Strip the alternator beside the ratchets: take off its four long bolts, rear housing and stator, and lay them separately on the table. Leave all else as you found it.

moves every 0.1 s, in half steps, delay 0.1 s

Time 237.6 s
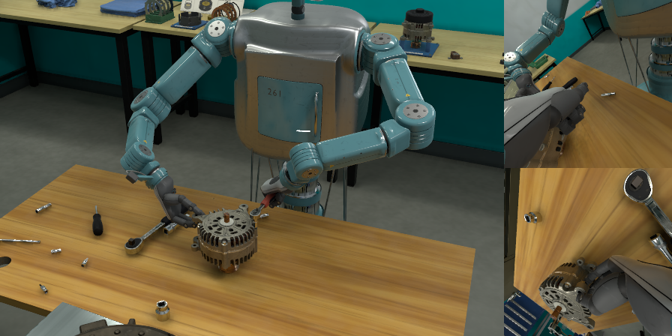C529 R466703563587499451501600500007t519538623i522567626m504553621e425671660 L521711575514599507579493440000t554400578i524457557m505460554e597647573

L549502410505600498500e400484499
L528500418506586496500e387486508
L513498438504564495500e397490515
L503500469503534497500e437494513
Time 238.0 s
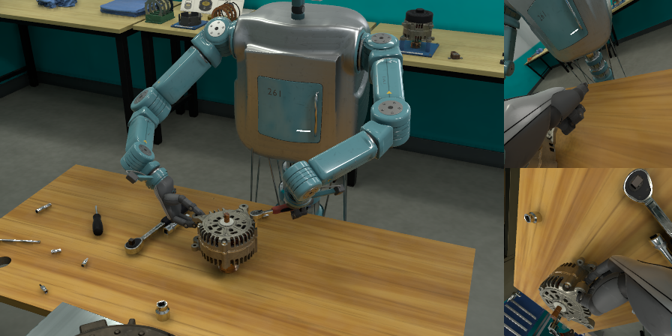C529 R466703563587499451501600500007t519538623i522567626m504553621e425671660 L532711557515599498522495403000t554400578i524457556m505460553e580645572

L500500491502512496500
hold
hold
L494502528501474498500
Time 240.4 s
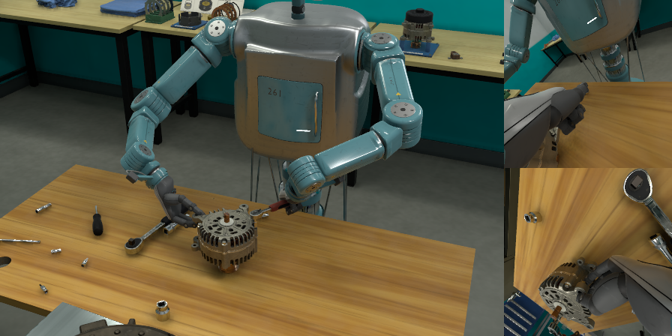C529 R466703563587499451501600500007t519538623i522567626m504553621e425670660 L530711562516599501540494409000t554400578i524457556m505460553e587646572

Rt503529484 L501500487502516496500e472492503
L489500539500464496500e551496494
L473502575499426497500e591504493
L454502587501408498500e592508500
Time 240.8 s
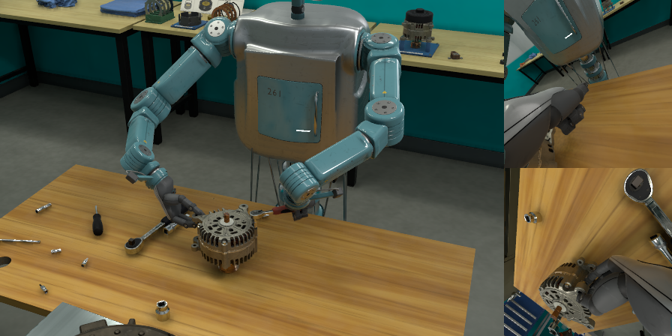C529 R466703563587499451501600500007t518538622i522567626m504553621e425670660 L532710558516599499526494404000t554400578i524457556m505460553e582645572

L435502587501398498500
L421502574502396496500
L415504556501404498500
L417504537501414498500e486488496
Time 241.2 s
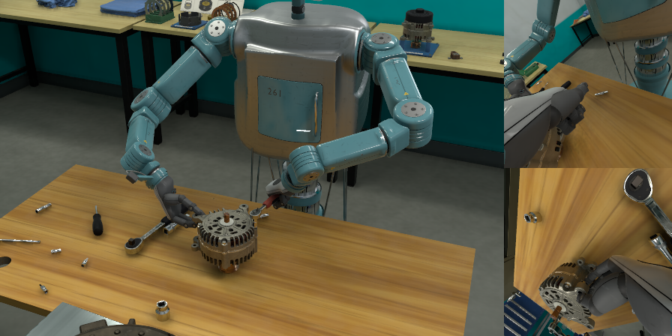C529 R466703563587499451501600500007t518538622i522567626m504553621e425670660 L519710576514599508583493444000t554400578i524457557m505460554e597646573

L420504521500422500500e470484493
L423504509500428500500
L457504503500462500500
L513504499501514498500
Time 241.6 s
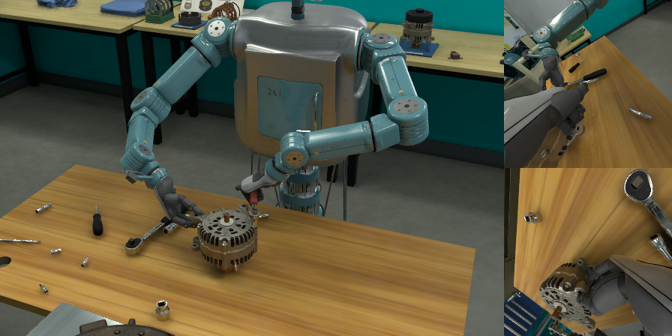C529 R466703563587499450501600500007t518538622i522567626m504553621e425671660 L502710581507599514600493500000t554400578i524457557m505460554e592644572

L561504492501556498500
L578502482503576499500
L581502471503584497500e524528511
L585502453503594497500e501524507
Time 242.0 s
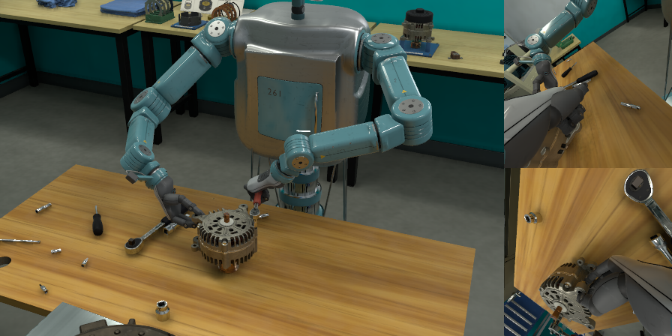C529 R466703563587499450501600500007t518538622i522567626m504553621e425671660 L510710580510599512596493473000t554400578i523457557m505460554e597644572

L585500433505604498500e469508501
L573500416505608498500e435494497
L554500410505604498500e406486499
L534500414505590498500
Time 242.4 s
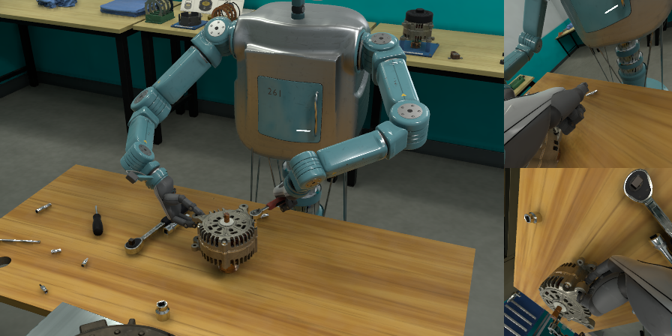C529 R466703563587499451501600500007t518538622i522567626m504553621e425670660 L527711567516599503556494417000t554400578i524457557m505460554e592647573

L517500433505568498500
L501500487502516496500
L489500539500464496500
L473500575500426496500e592508495
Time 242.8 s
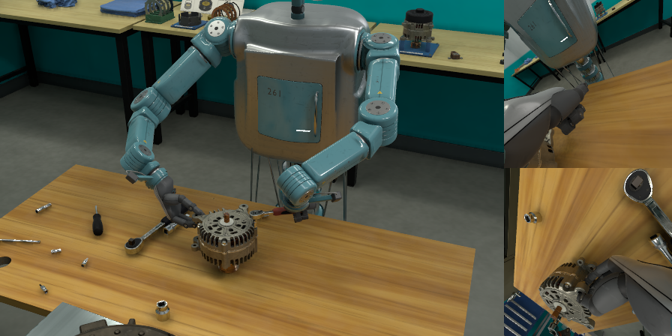C529 R466703563587499451501600500007t518538622i522567626m504553621e425670660 L532711555516599498516495401000t554400578i524457556m505460553e577645573

L456500588500408496500e594508501
L435500587501398498500e575506503
L419500573501396498500e549500504
L415502556501404498500e515496500
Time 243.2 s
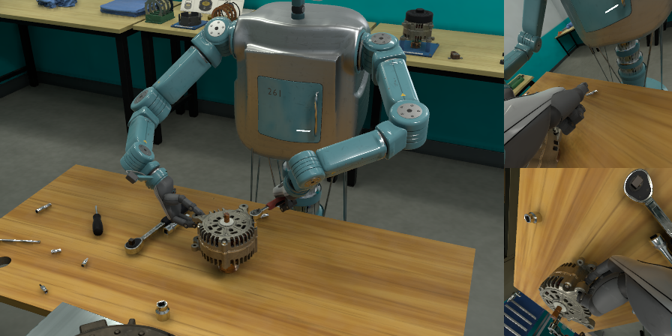C529 R466703563587499451501600500007t518538622i522567626m504553621e425671660 L524711572515599506571493430000t554400578i524457557m505460554e596647573

L413502538500412500500e490492498
L418504522500420500500e471492496
L423504509500428500500
L462502502501466498500
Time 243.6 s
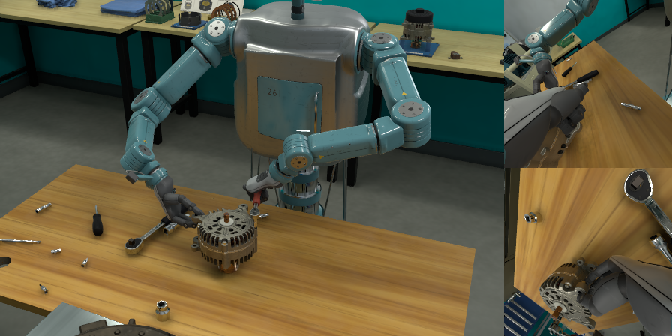C529 R466703563587499450501600500007t518538622i522567626m504553621e425670660 L506711581509599513599493488000t554400578i524457557m505460554e595645572

L521502498501520498500
L565502492503560499500
L580502483503578499500
L583502467503588499500
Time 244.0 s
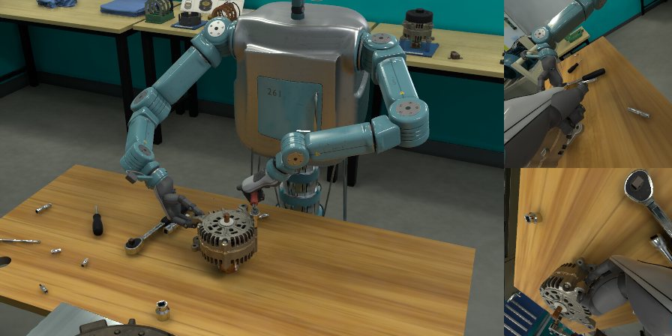C529 R466703563587499450501600500007t518538622i522567626m504553621e425670660 L507711581509599513599493485000t554400578i523457557m505460554e595645572

L587500449504598500500
L582500429505606498500e461496498
L569500415505608498500e427488496
L550500408505602498500e401488501
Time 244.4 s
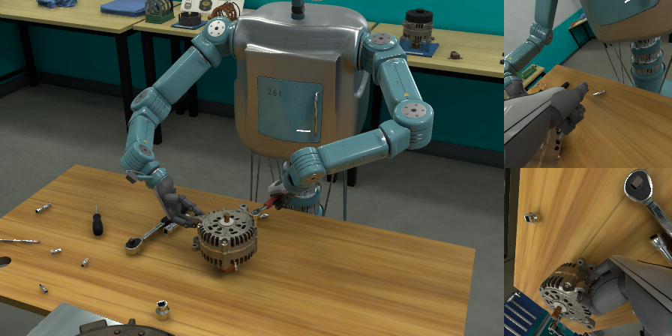C529 R466703563587499450501600500007t518538622i522567626m504553621e425670660 L525711571515599505568493427000t554400578i523457557m505460553e595646573

L531500417505588498500
L514500445503558497500
L499500497502506496500
L486498546500456496500
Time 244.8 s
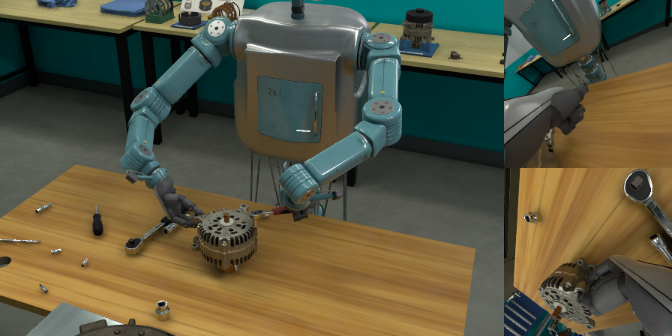C529 R466703563587499451501600500007t518538622i522567626m504553621e425670660 L532711555515599498515495401000t554400578i524457556m505460553e577645573

L469498578500422496500e594506496
L449500589501404498500e592504500
L431500585501396498500e569502503
L420502571501398498500e539498502
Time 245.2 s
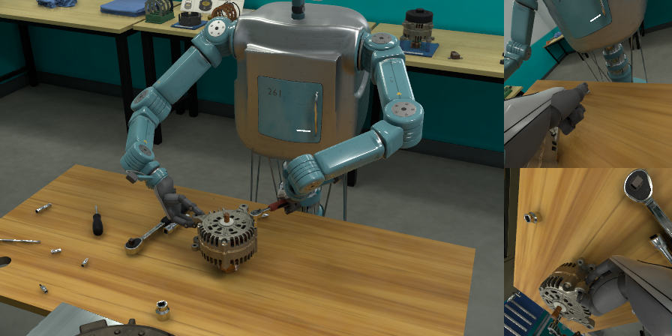C529 R466703563587499451501600500007t518538622i522567626m504553621e425670660 L527711568516599503559493420000t554400578i524457557m505460553e593646572

L415502552501408498500
L417502533500416500500
L421502519500424500500
L426504508500432500500
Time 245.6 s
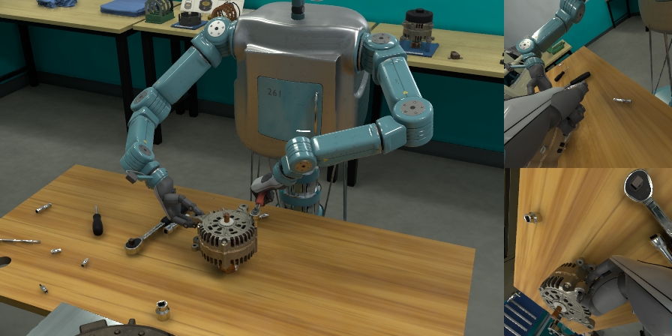C529 R466703563587499451501600500007t518538622i522567626m504553621e425671660 L509711580511599512597492476000t554400578i524457557m505460554e596644572

L468504503500472500500
L524502500503524499500
L566502490503562499500
L579502481503578499500e531498503
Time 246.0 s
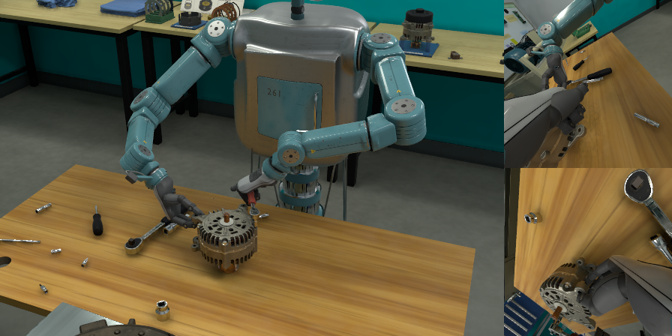C529 R466703563587499450501600500007t518538622i522567626m504553621e425671660 L503711581508599514600493496000t554400578i524457557m505460553e593643572

L583502467503586499500e516500503
Rt505530485 L584500450505596498500e493504501
L581500431505604498500e463506499
L568500417507606499500e430500499
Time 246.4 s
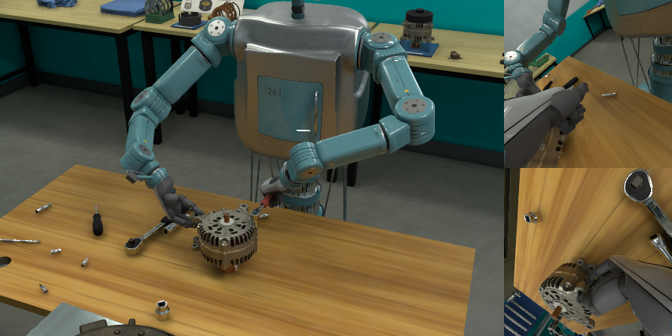C529 R466703563587499451501600500007t518538622i522567626m504553621e425670660 L520711575514599507580493441000t554400578i524457557m505460553e597644572

L550500408505602498500e403496502
L529500416505588498500e388496509
L513498436504566495500e396496517
L505498465504538495500
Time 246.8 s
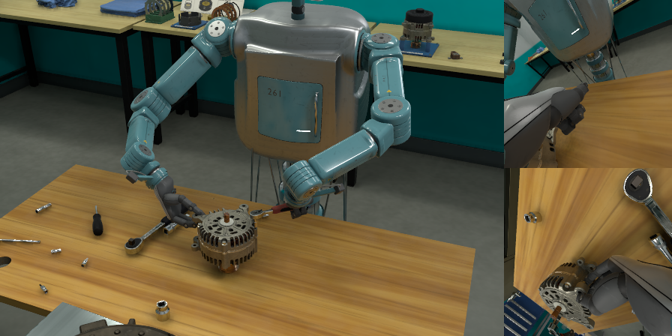C529 R466703563587499451501600500007t518538623i522567626m504553621e425671660 L532710557515599499523495403000t554400578i524457556m505460553e581644572

hold
L498500499
L497500501501500498500
hold
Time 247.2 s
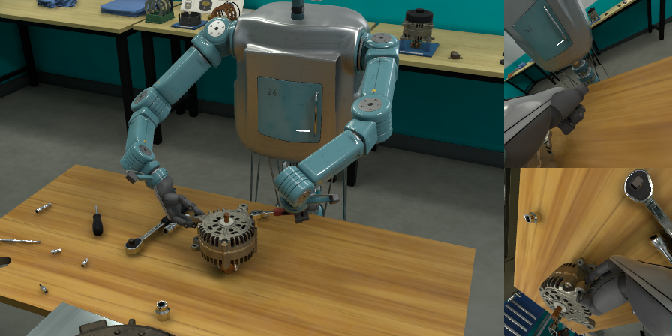C529 R466703563587499451501600500007t519538623i522567626m504553621e425671660 L533710552516599497507496400000t554400578i524457556m505460553e572644574

hold
L493502530501474498500
L485502557501446498500
L471500579501422498500e597506493
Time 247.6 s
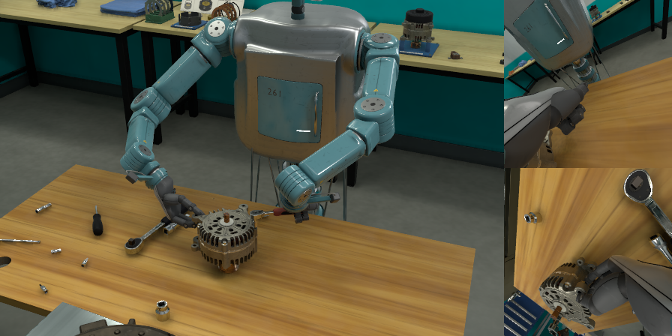C529 R466703563587499451501600500007t519538623i522567626m504553621e425671660 L533710554516599497514494401000t554400578i524457556m505460553e576644573

L454500589502406496500e592504500
L435502587501398498500e572500502
L418502575501396498500e543494502
L415502556501404498500e512488499
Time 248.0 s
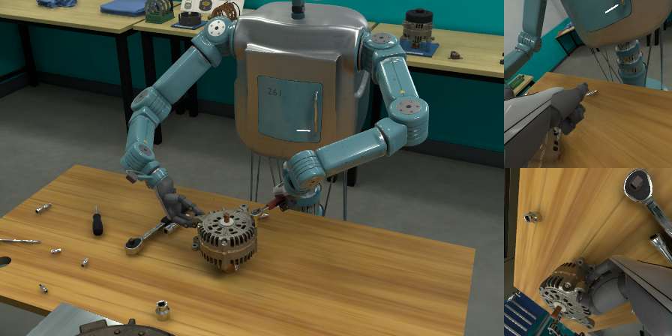C529 R466703563587499451501600500007t519538623i522567626m504553621e425670660 L524710572515599505570493429000t554400578i524457557m505460553e595644572

L417502537503414499500e486484496
L418504520500422500500e468482494
L423504509500428500500e456484496
L457504503500462500500e473490497
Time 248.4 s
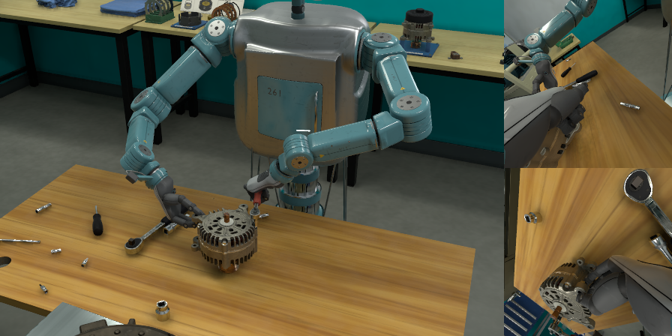C529 R466703563587499451501600500007t519538623i522567626m504553621e425670660 L506710581509599513599492487000t554400578i524457557m505460553e594641571

L513502499503514499500e509496500
L561502492503556499500
L578502482503576499500e542530508
L581502471503584499500e529536509
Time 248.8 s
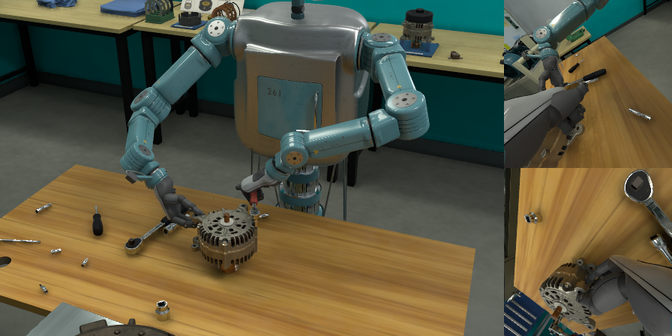C529 R466703563587499451501600500007t519538623i522567626m504553621e425670660 L506710581509599513599493487000t554400578i524457557m505460553e594640571

L585502453505594498500e504524506
L583502432505604498500e471508502
L572502418505606498500e436502500
L554502408505604498500e407496502
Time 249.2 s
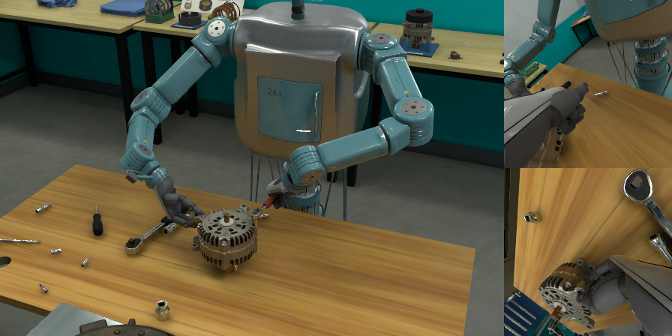C529 R466703563587499451501600500007t519538623i522567626m504553621e425671660 L524710572515599506570493429000t554400578i524457556m505460553e596645572

L534502414505590498500e392494506
L517500433506568496500e398494513
L502500486502516495500e469498506
L489500539500464496500e548504495
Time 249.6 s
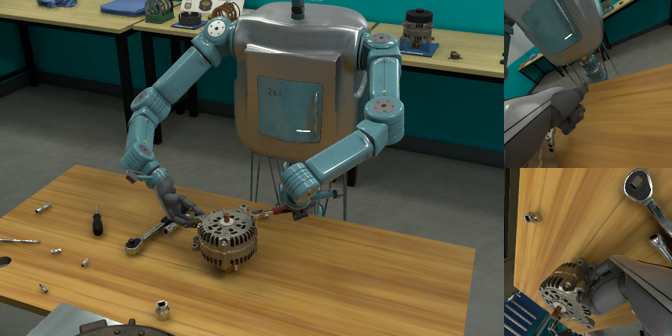C529 R466703563587499451501600500007t519538623i522567626m504553621e425671660 L532710555515599498516495401000t554400578i524457556m505460553e577644573

L473502575499426497500e592506495
L454502587501408498500e590506499
L435502587501398498500e571504503
L421504574501396498500e542502504
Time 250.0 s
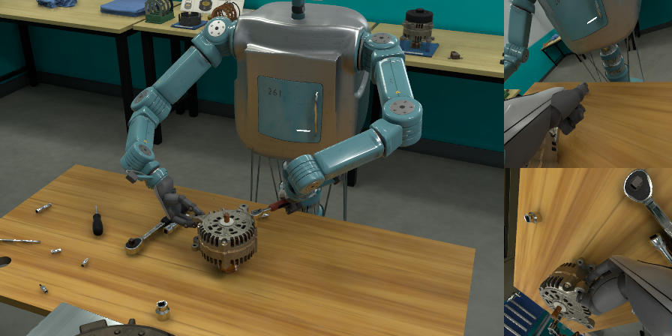C529 R466703563587499451501600500007t519538623i522567626m504553621e425670660 L527710567516599503556493417000t554400578i524457556m505460553e592645572

L416504554501404498500e513492499
L416504535501414498500e486486496
L420504521501422498500e468484494
L423506509500428500500e458488496
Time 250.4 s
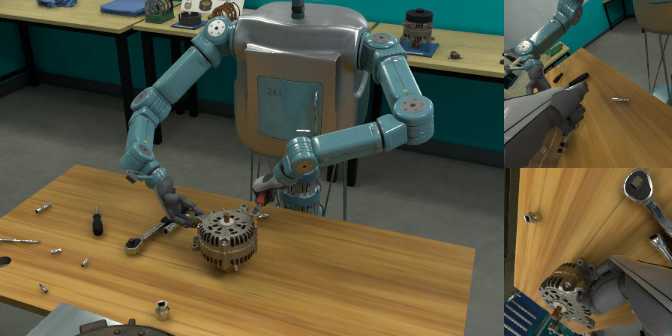C529 R466703563587499451501600500007t519538623i522567626m504553621e425670660 L510710580511599511596492473000t554400578i524457557m505460554e596643572

Le473492497
L513502499503514499500
L561502492503556497500
Rt503529484 L578502482503576499500e540526509
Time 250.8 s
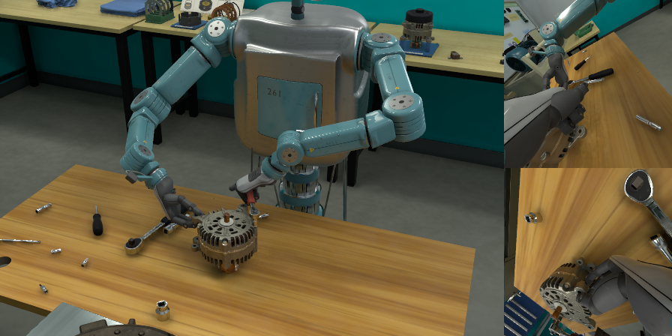C529 R466703563587499450501600500007t519538623i522567626m504553621e425671660 L502710582507599514600493498000t554400578i524457557m505460553e592641571

L582502469503584499500e528532510
L585504453503594499500e504522506
L583502432505604498500e469508501
L572502418505606498500e435498497
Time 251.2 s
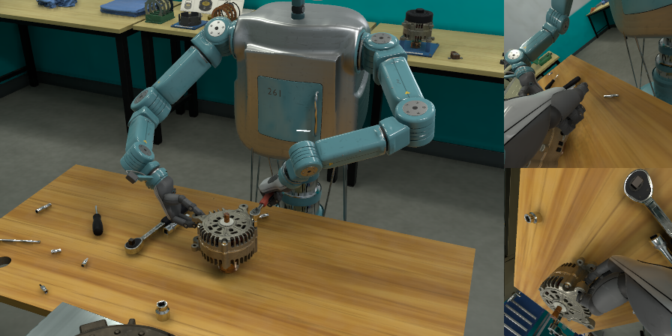C529 R466703563587499451501600500007t518538622i522567626m504553621e425670660 L519710576514599508583493444000t554400578i524457557m505460554e598645573

L554502408505604498500e406490499
L534502414505590498500e392492506
L517500433504568495500e399494514
L502498486502516495500e471498507
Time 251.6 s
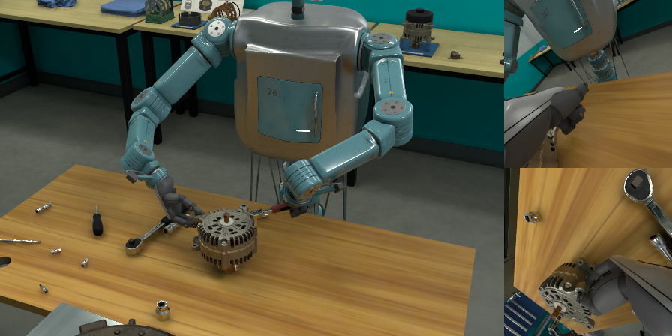C529 R466703563587499451501600500007t518538622i522567626m504553621e425671660 L532710558515599499526495404000t554400578i524457556m505460553e582645572

L489500539500464496500e547506497
L473502574499426497500e592508495
L454502587499408497500e592506500
L435500587502398496500e573504504
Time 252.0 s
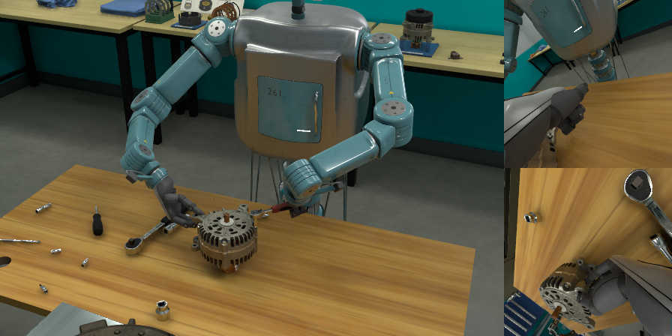C529 R466703563587500451501600500007t518538622i522567626m504553621e425670660 L530710563516599500540494409000t554400578i524457556m505460553e587645572

L421502574501396498500e544500504
L416502554501404498500e515494500
L417502537501414498500e489488495
L418504520500422500500e472484494
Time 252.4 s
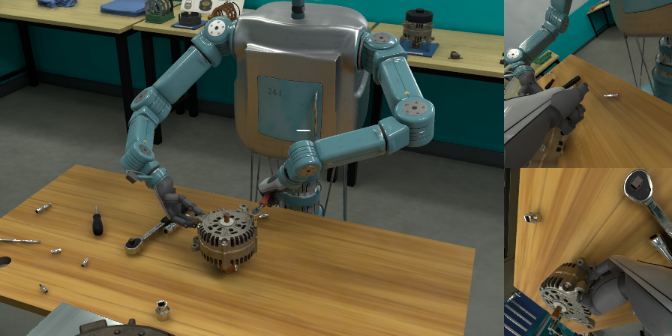C529 R466703563587499451501600500007t518538622i522567626m504553621e425670660 L515710578513599510591492459000t554400578i524457557m505460554e597645572

L423504509500428500500
L459504503500462500500
L513502499503514499500
L561502492503556499500
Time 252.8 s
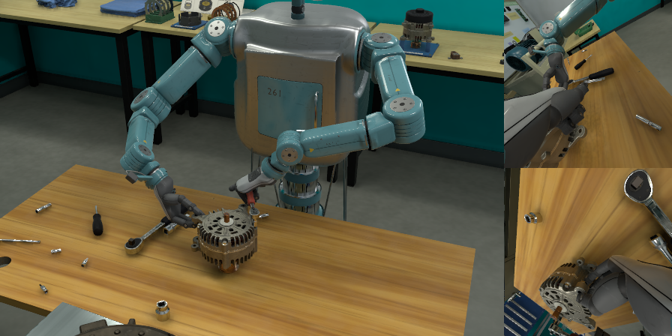C529 R466703563587499450501600500007t519538622i522567626m504553621e425670660 L500710582507599514600493504000t554400578i524457557m505460554e591642571

L578502482503576499500
L581502471503584499500e526528510
L585500453505594498500
L585500433505604498500
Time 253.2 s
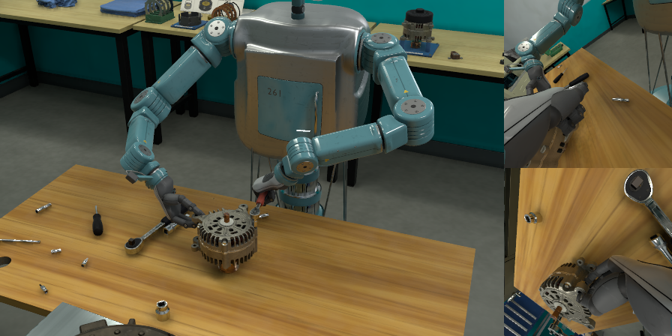C529 R466703563587499451501600500007t518538622i522567626m504553621e425670660 L515710578512599510591493459000t554400578i523457557m505460554e598645572

L572500418505606498500
L554500410505602498500
L534500414505590498500
L516500435505568498500
